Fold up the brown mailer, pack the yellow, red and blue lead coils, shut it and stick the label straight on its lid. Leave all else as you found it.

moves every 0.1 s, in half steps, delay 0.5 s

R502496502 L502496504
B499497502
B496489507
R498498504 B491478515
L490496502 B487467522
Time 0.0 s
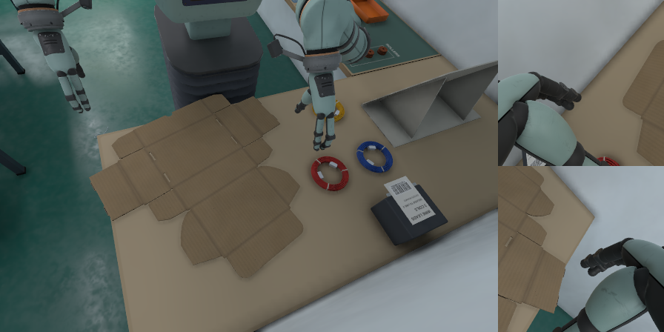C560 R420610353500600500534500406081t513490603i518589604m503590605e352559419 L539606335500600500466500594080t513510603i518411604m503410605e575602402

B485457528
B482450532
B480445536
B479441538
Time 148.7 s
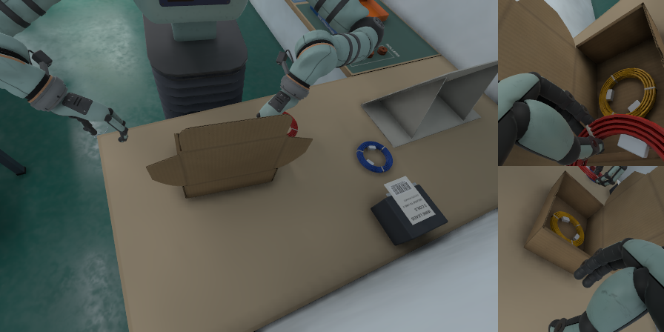C560 R432623336500600500600500491049t513509604i518570605m504570605e357604380 L515629347501600501573499568010t512475605i517451605m503452605e582603408

L461520477
hold
L504498501
hold
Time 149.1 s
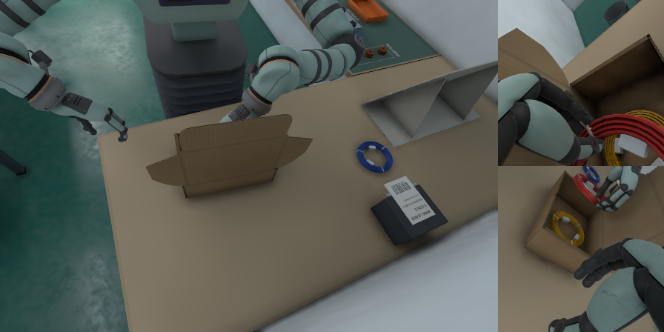C560 R432623336500600500600500491049t513509604i518570605m504570605e357604380 L494631337501600500581499559010t512475605i517451605m503452605e565605395

L501502502
L499530502
L501560502
L503570503
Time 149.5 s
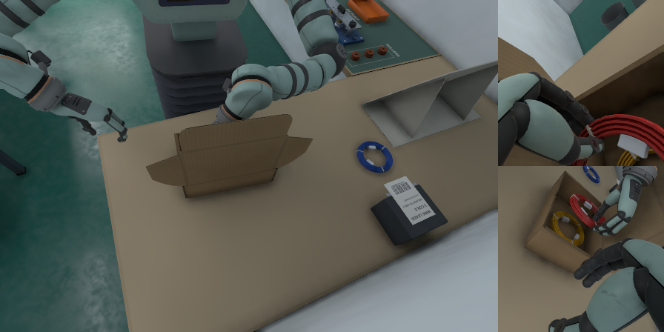C560 R432623336500600500600500491049t513509604i518570605m504570605e357604380 L486635333501600500582499558010t512475605i517451605m503452605e559607393

L503564503500502500500
L503548503
L501532502
L501516502
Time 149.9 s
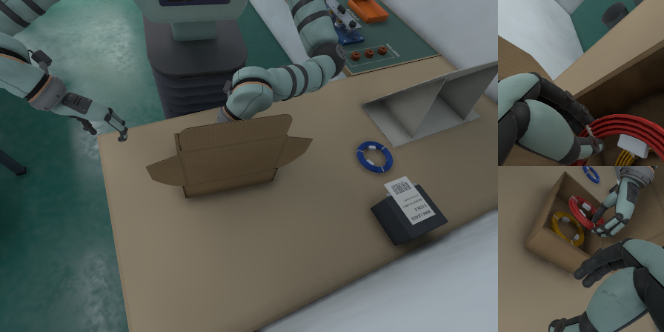C560 R432623336500600500600500491049t513509604i518570605m504570605e357604380 L487641332501600500582500558010t512475605i517451605m503452605e558611394

hold
hold
hold
Lt500491497i500506498m500504498
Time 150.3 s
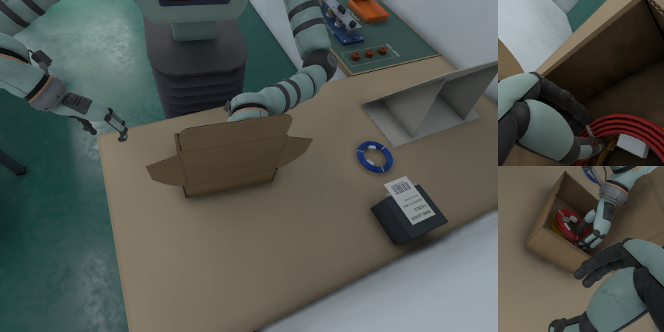C560 R432623336500600500600500491049t513509604i518570605m504570605e357604380 L487653332501600500582500557010t512474605i517451605m503452605e557616397

Lt501500500i500501500m500501500
L501498502t500501500i500499500m500499500
Lt500501500i500498500m500498500
Lt500501500i500498500m500497500
Lt500502500i500497500m500497500
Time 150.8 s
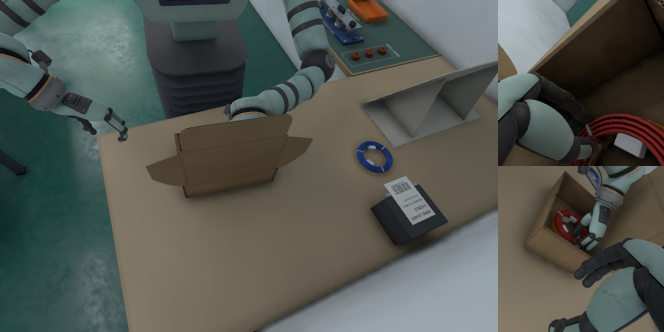C560 R432623336500600500600500491049t513509604i518570605m504570605e357604380 L487655332501600500582499557012t512475605i518450606m503451606e557617397

Lt500507500i500492500m500490500
Lt500512500i500487500m500486500
Lt501514500i500484500m500485500
Lm500488500
Lt501505499
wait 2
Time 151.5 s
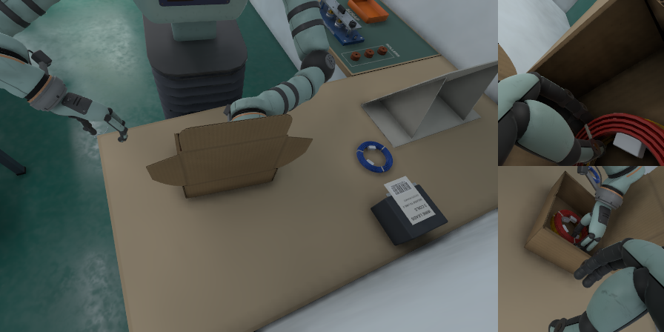C560 R432623336500600500600500491049t513509604i518570605m504570605e357604380 L487655332501600500582500557023t512480605i518444606m503444606e557617398

hold
hold
L501496502
L501472504
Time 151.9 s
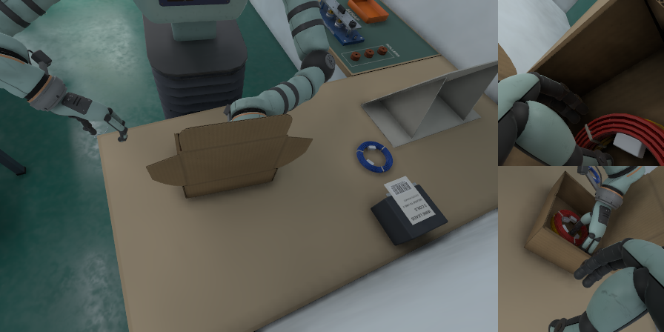C560 R432623336500600500600500491049t513509604i518570605m504570605e357604380 L487655332501600500582500557048t513491605i518431606m503430606e557617398

L500430508
L505404514499498502500
L515400521499496502500
L540418529502490501500
L569444537502482501500
L589468540500478500500e572490548
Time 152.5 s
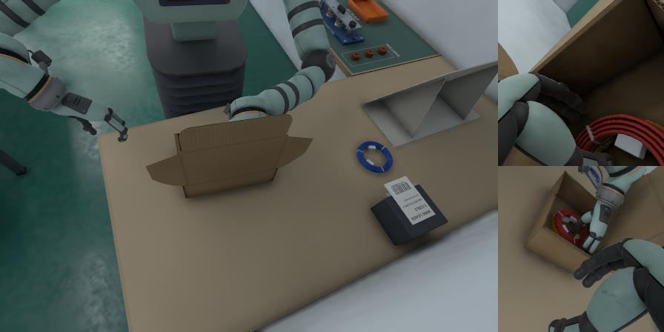C560 R432623336500600500600500491049t513509604i518570605m504570605e357604380 L487651333501600500582500557048t513491604i518430606m503430606e558614396

L598484543500478500500e571496560
L598494543502476501500e569492568
L598494543502476501500e565486573
L601494541502476499500e561484576
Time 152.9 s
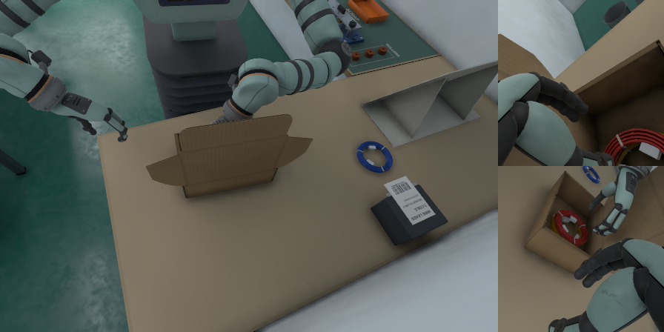C560 R432623336500600500600500491049t513509604i518570605m504570605e357604380 L493632337500600499579500562048t513491604i518430606m503430606e569605398

L600496537502476499500
L602498529500474500500
L605500519500474500500
L606504507502476499500
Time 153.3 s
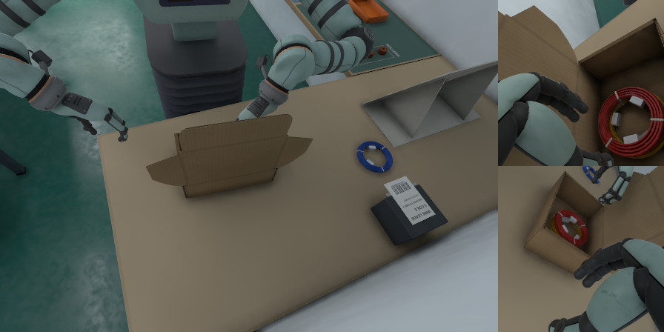C560 R432623336500600500600500491049t513509604i518570605m504570605e357604380 L514629346500600499566501575048t513491604i518430606m503430606e585603413

L605506495501476498500
L603506488501476498500
L603506486501476498500
L604506484500474500500e505498522
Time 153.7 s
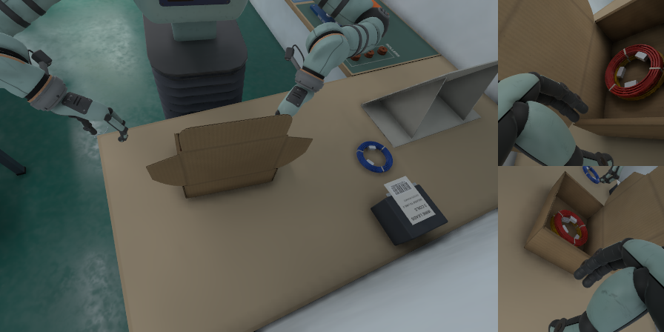C560 R432623336500600500600500491049t513509604i518570605m504570605e357604380 L536628353500600499551501586048t513491604i518430606m503430606e596598431

L601506485500474500500
L601506485499476498500
L602506484499476498500
L602506484501476498500
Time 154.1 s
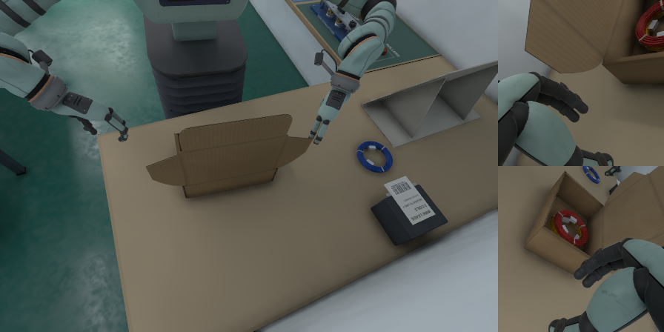C560 R432623336500600500600500491049t513509604i518570605m504570605e357604380 L560630352500600500534500594048t513491604i518430606m503430606e600594440

L602506484501476498500
L595512484498476499500
L589524484498478499500
L569546489501484498500
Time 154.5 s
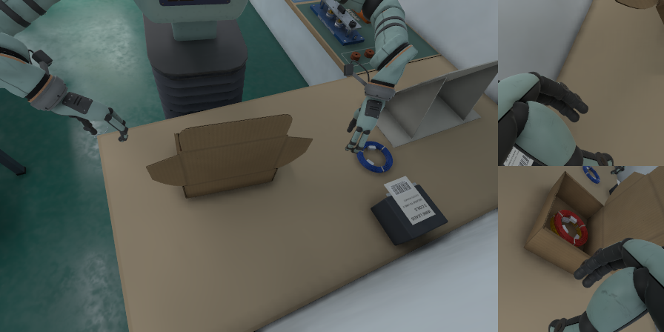C560 R432623336500600500600500491049t513509604i518570605m504570605e357604380 L583632348500600500516500599048t513491604i518430606m503430606e600593443

L533572494501492498500
L507566498499496498500
L498530501
L497504503
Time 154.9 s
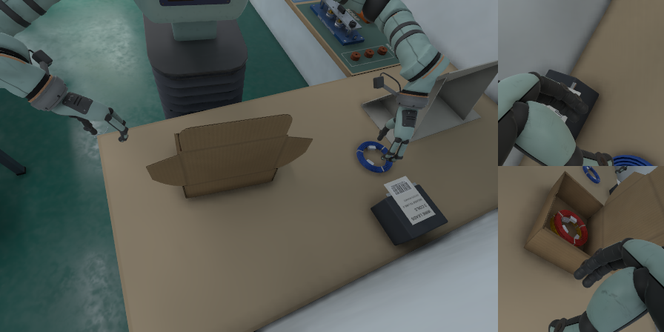C560 R432623336500600500600500491049t513509604i518570605m504570605e357604380 L605635344499600500498500600048t513491604i518430606m503430606e599595440

hold
hold
hold
hold
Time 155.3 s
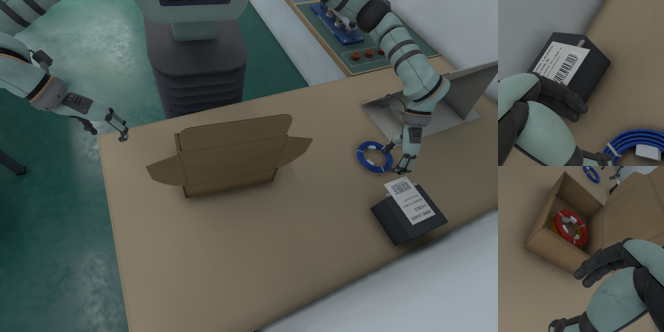C560 R432623336500600500600500491049t513509604i518570605m504570605e357604380 L612648343499600500492500600048t513491604i518430606m503430606e597601438

L496496501
hold
hold
hold
L499514502t500494501i500504500m501506500
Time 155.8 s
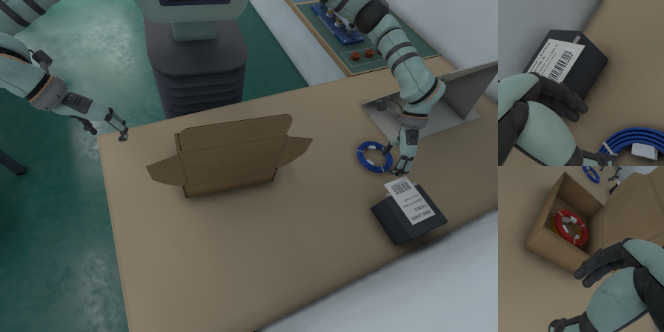C560 R432623336500600500600500491049t513509604i518570605m504570605e357604380 L612648343500600500492500600048t513491604i518430606m503430606e597601438

L502532501
L504538501t500494500i500505499
L504536501t500496500i500505500m500506500
L501530502t500495500i500505500m500506500
L501520502i500504500m500506499
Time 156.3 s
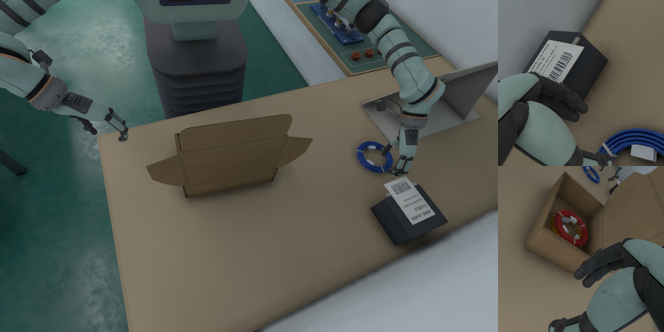C560 R432623336500600500600500491049t513509604i518570605m504570605e357604380 L612648343500600500492500600048t513491604i518430606m503430606e597601438

L499508502t499495500i500505500m500506500
Lt499495500i500505500m500506500
Lt500494500i500505500m500505500
L499500502t500494500i500505500m500506500
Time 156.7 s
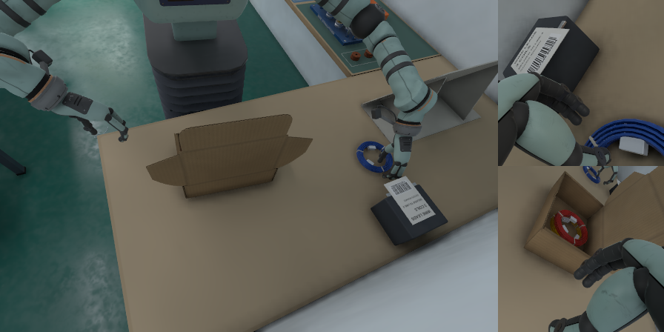C560 R432623336500600500600500491049t513509604i518570605m504570605e357604380 L612656342500600500492500600036t513485605i518436605m504436606e595605437

Lt500493500i500505500m500506500
Lt500492499i500505500m500506500
Lt500491499i500505500m500506499
Lt500496499i500505500m500501499
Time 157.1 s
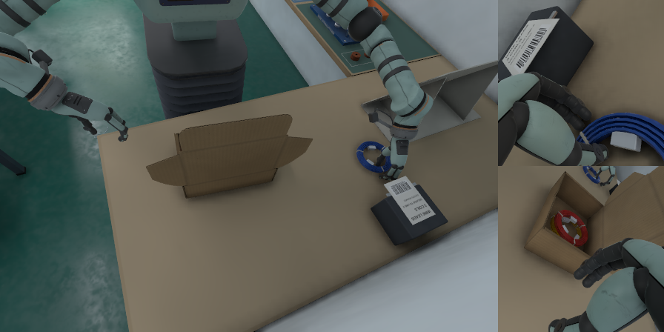C560 R432623336500600500600500491049t513509604i518570605m504570605e357604380 L612659343500600500492500600025t513481605i518442605m504445606e594606436

Li500505500
L499492502i500506500
L499454502t500493498i500502499m500503499
L493412504500502500500t501487496i500505497m500505498
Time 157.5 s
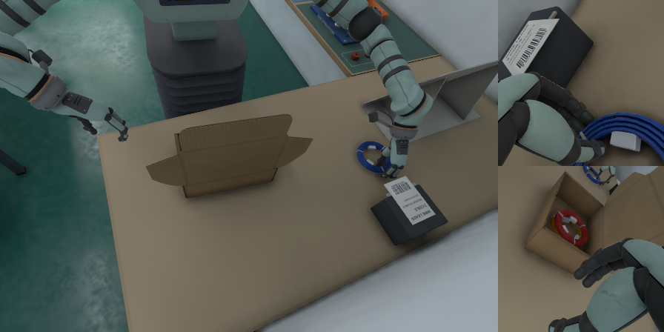C560 R432623336500600500600500491049t513509604i518570605m504570605e357604380 L612659343500600500492500600015t513477605i518448605m504450606e594606436

L471402515500508500500t502480494i499509496m500506498
L446414525500514500500t502479494i499510496m500507498
L423438533500520500500t502481494i499511496m500507497
L407462539502524501500
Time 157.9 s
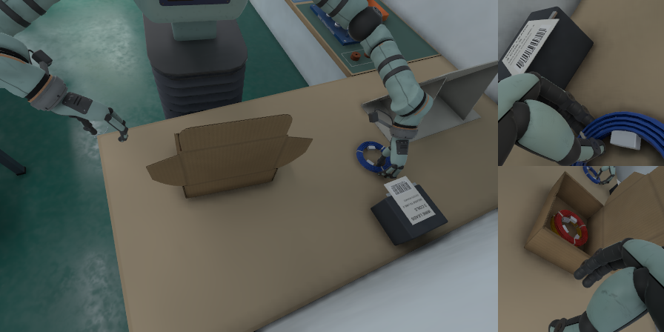C560 R432623336500600500600500491049t513509604i518570605m504570605e357604380 L613658343500600500492500600013t512477605i518452606m504450606e595604437

L402472542501526502500
L402474542499528502500
L402474542499528502500
L400474542501526502500
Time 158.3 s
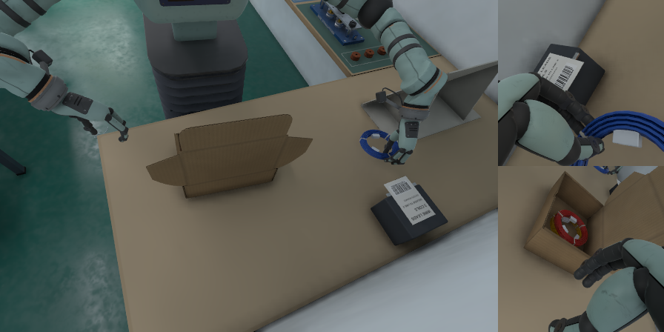C560 R432623336500600500600500491049t513509604i518570605m504570605e357604380 L604639346501600500499501600011t513474605i517451606m503450606e600595444

L397474537502526501500e501498498
L395478528502528501500
L394482509501528502500
L392488494501528502500
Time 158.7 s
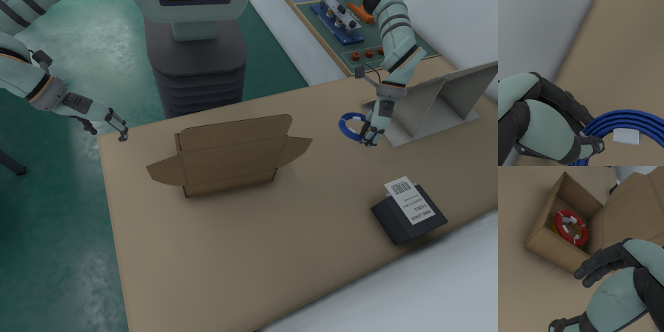C560 R432623336500600500600500491049t513509604i518570605m504570605e357604380 L583634355501600499519501598011t513474605i517451605m503451605e602591450

L394494478501528502500
L397496468499528502500
L398496465499526502500
L400498463500526500500t500482494
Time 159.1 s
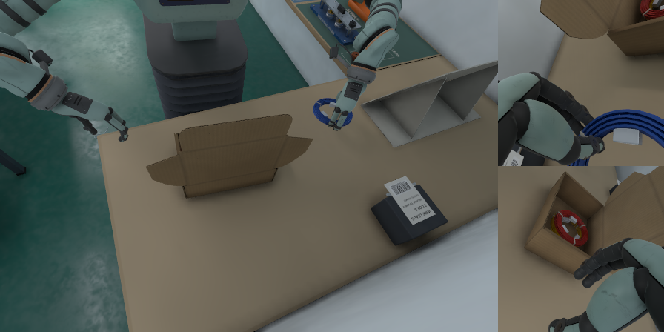C560 R432623336500600500600500491049t513509604i518570605m504570605e357604380 L561629361501600500538500593011t513474605i517451605m503451605e601591447

L401498461500526500500e446530409
L401498461499526502500e438528413
L400498463499526502500e434520420
L401498461498524501500
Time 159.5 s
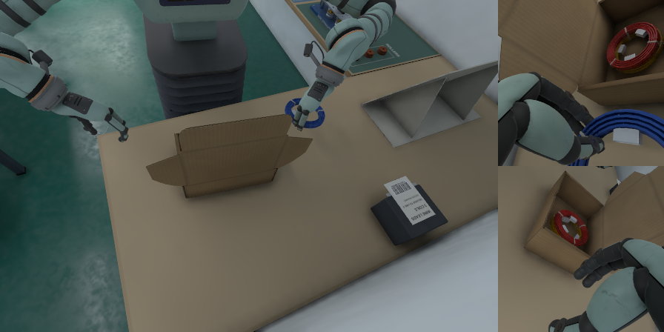C560 R432623336500600500600500491049t513509604i518570605m504570605e357604380 L538629356500600500557500582011t513474605i517451605m503451605e595598428

L405504460498522501500
L409512461500518500500
L416524459500510500500
L430530461498504501500
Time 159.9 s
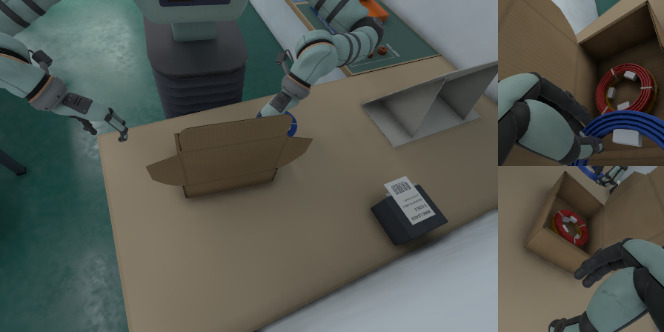C560 R432623336500600500600500491049t513509604i518570605m504570605e357604380 L516629346500600501572499569011t512474605i517451605m503451605e582603409

L461520477
hold
hold
hold
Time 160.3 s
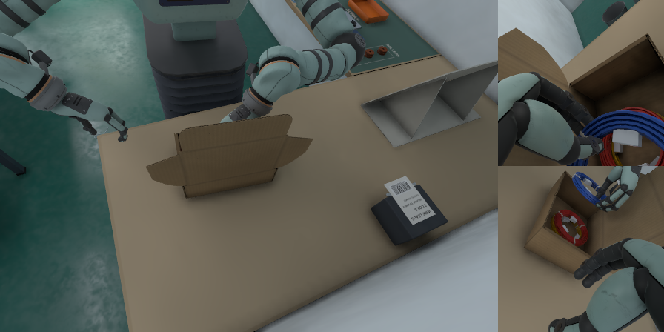C560 R432623336500600500600500491049t513509604i518570605m504570605e357604380 L494632337501600501582499557011t512474605i517451605m503450606e565605395

hold
hold
hold
L503498503
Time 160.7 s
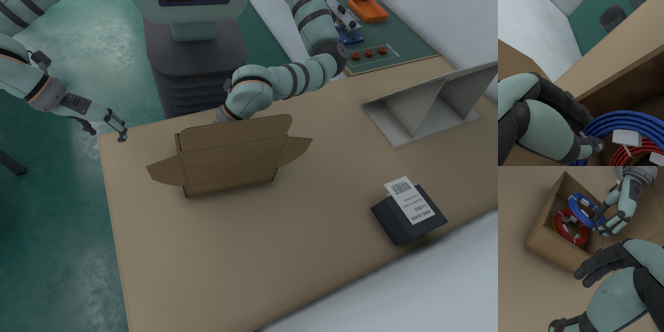C560 R432623336500600500600500491049t513509604i518570605m504570605e357604380 L487636333500600500583500556011t512474605i517451605m503450606e560606392

hold
L503496503
hold
hold
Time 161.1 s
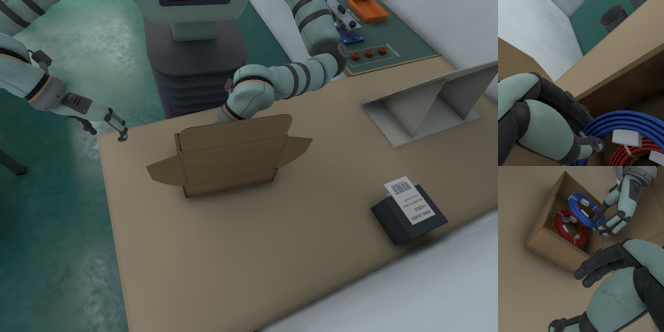C560 R432623336500600500600500491049t513509604i518570605m504570605e357604380 L487636333500600500582500557011t512474605i517451605m503450606e560606393

L501526502
L501554502
L501558502
L501550502
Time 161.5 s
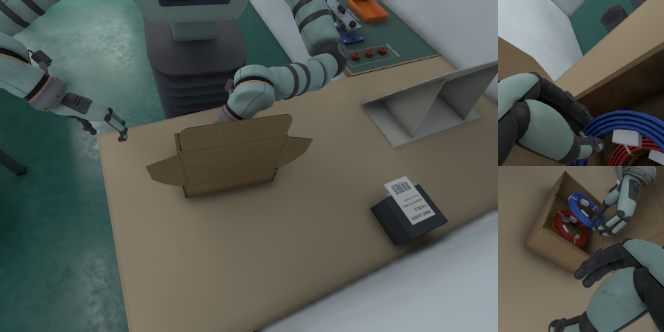C560 R432623336500600500600500491049t513509604i518570605m504570605e357604380 L487636333500600500582500557011t512474605i517451605m503450606e560607393

L501538502
L501526504
L501512502
L501502502
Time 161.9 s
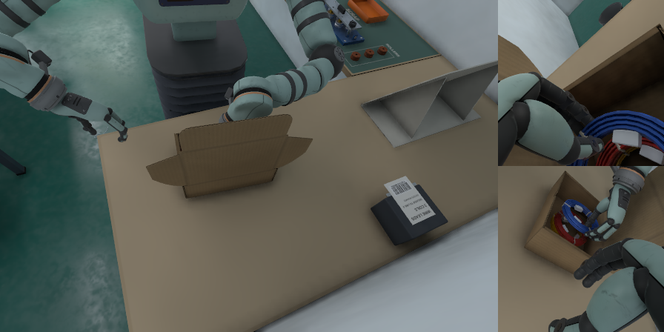C560 R432623336500600500600500491049t513509604i518570605m504570605e357604380 L487645333500600500582500557011t512474605i517451605m503450606e559612395

hold
hold
R522480494497480495500t500497500i500503500m500503500 Lt501487496i500509496m501506497
R543462487495460488500 Lt500496499i500503499m500502499
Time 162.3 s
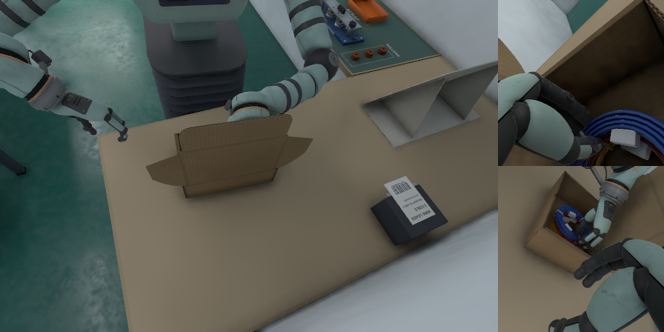C560 R432623336500600500600500491049t513509604i518570605m504570605e357604380 L487652333500600500582500557010t512474605i517451606m503450606e558615397

R550456484493454486500 L502498501t500501500i500499500m500499500
R549458486493454488500 L501490502t500501500i499499500
R547458486495456488500 L499456510t500502500i500498500m500498500e504488493
R547458486495456486500 L498418514t500502500i500498500m500498500
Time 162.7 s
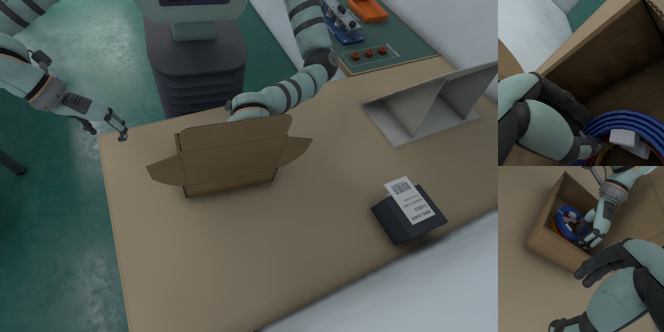C560 R434622336501600499600499498049t513508604i518570605m504570605e359604378 L487652333500600500582500557010t512474605i518451606m503450606e558615397

R550458482493454486500 L506404518498504501500t501505500i500493500m500494500
R554460477493454488500 L522408520498512501500t501509500i500489500m500489500
R563466467493456488500 L546420522497522503500t501513500i500485500m500486500
R570470456493458488500 L566430524494532507500t501515500i500483500m500485500
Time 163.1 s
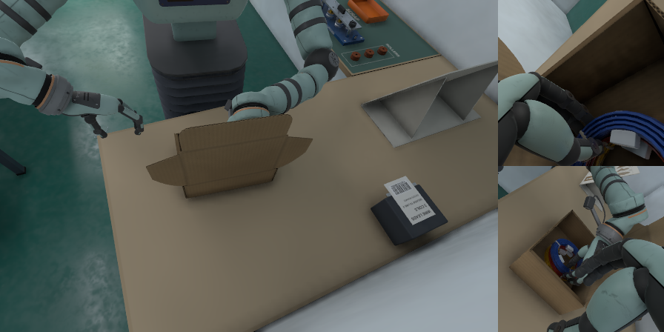C560 R445613331512599498594490533054t513506604i518572605m504573605e370602367 L487648333500600500582500557015t511476605i517449606m503448606e559614396

R572476449494462490500 L578440525492540508500t500510499m500489499
R568482448494468490500 L584448526490542508500e547488533
R541488470495482495500 L584450526490542508500e541488532
R512494495 L582448526492542508500t500501500e536480526
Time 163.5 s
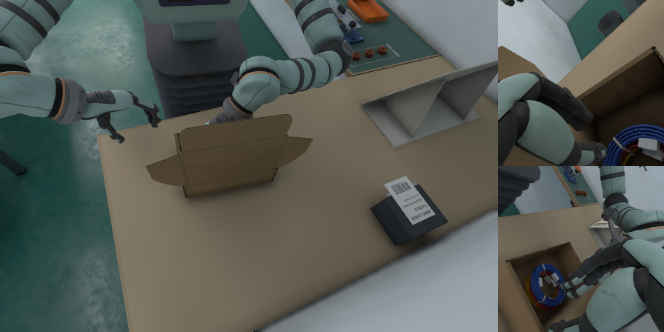C560 R457605325523597500575483564054t513506604i518572605m504573605e386596355 L492629337499600498587502549033t512484605i518439606m503438606e566604395

L582448526492542508500e533476523
L580448519490542506500e525472515
L571454496490544508500
R500498500 L558460470490548508500
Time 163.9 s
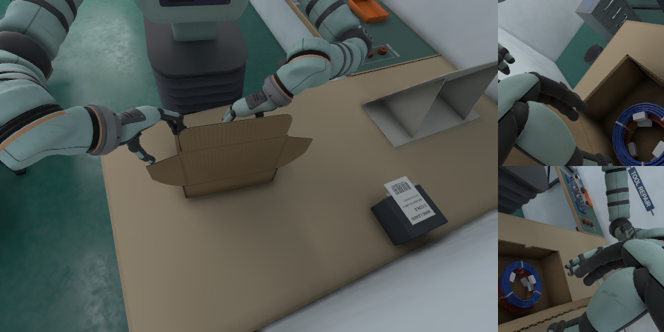C560 R471602315529596503556480580054t513506604i518572605m504573605e406587348 L509617342491599491597510520053t512494604i518427606m503428605e577600402

L537470439490548508500
L519478422490542506500
L504486447493524502500
hold
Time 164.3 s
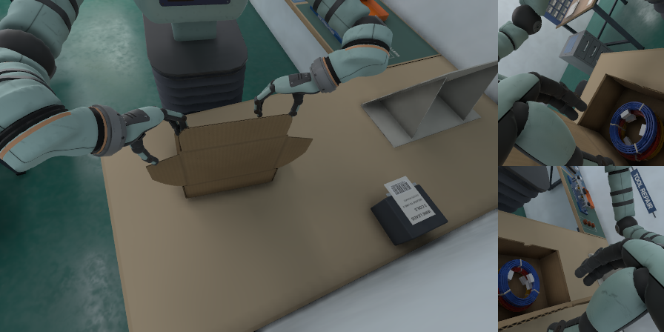C560 R470601316529596502557481580054t513506604i518572605m504573605e406587348 L526606345482598488598516487054t512494604i518427606m503427605e583595406

hold
L503498505500500500500
L501498502
hold
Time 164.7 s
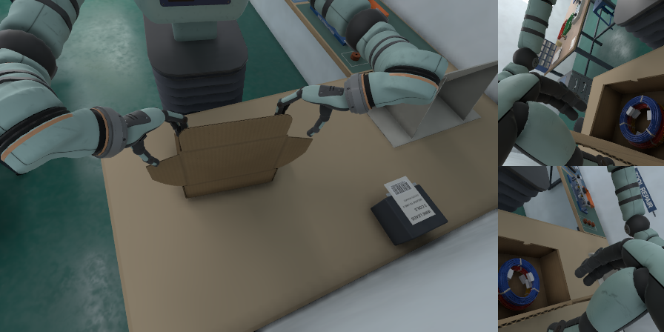C560 R471602315529596502557481580054t513506604i518572605m504573605e407587348 L531602331474596489589519459054t512494604i518427606m503427605e572585393

hold
hold
hold
R498496506 L497498505
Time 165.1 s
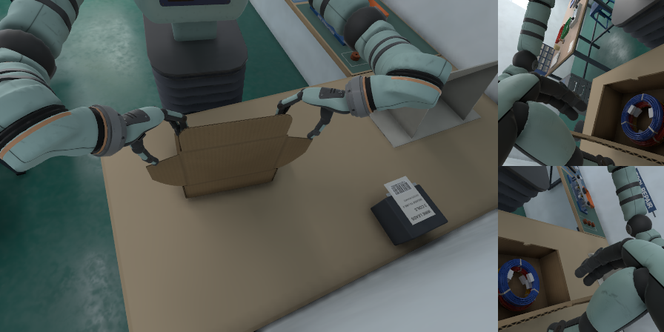C560 R471601315529596502557481580054t513506604i518572605m504573605e406587348 L531602332474596488589519458054t512494604i518427606m503427605e572585392

hold
hold
R498498501 L499496502
hold
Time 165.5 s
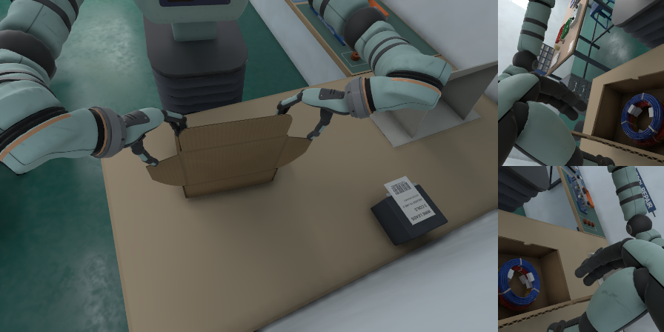C560 R471602315529596502557481580054t513506604i518572605m504573605e406587348 L531602331474596488589519458054t512494604i518427606m503427605e572585392

R499506504t500505500i500496500m500495500 L499506504t500495500i500504500m501505500
R503522505 L501520504498500501500
R503534503t500505500i500496500m500495500 L503530503t500495500m500505500
R499536502t500505500i500495500m500495500 L504534501t500495500i500504500m500505500
R496534501t500504500i500495500m500495500 L504534501t500496500i500504500m500505500
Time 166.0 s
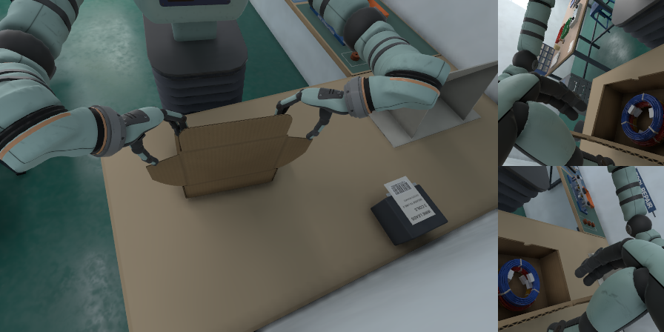C560 R470602315529596502557481580054t513506604i518572605m504573605e406587348 L531602331474596488589519458054t512494604i518427606m503427605e572585392

R494532498499500498500t500504500i500495500m500495500e509524504 L504532501t500496500i500505500m500505500
R496522501499508498500t500504500i500495500m500495500e502528507 L501522502498490499500t500496500i500505500m500505500
R497508503500522500500t500504500i500495500m500495500 L501508504499476498500t500496500i500506500m500505500
R497498505502534501500t500504500i500494500m500495500 L500500508500466500500t500496500i500506500m500505500
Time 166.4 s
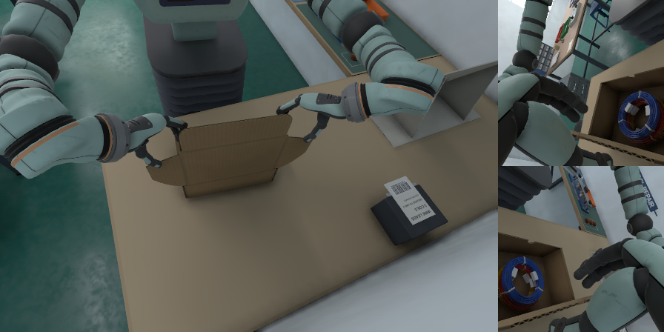C560 R471608315529596502557481580045t513511604i518569605m504568605e406592349 L532607331473596488589519458046t513490604i518431606m504432605e572589394

R496496509503540497500t500504500i500494500m500495500 L499498510503462505500t500496500i500506500m500505500
R494496513506540493500t500499500i500494500m499500500 L500496515502460509500t500499500i500506500m499500500
R492498514506540491500t500499500i500494500m500501500 L500496516501458513500t501501500i500506500m500499500
R493498517507542489500i500494500 L497496518500458515500t501502500i500506500
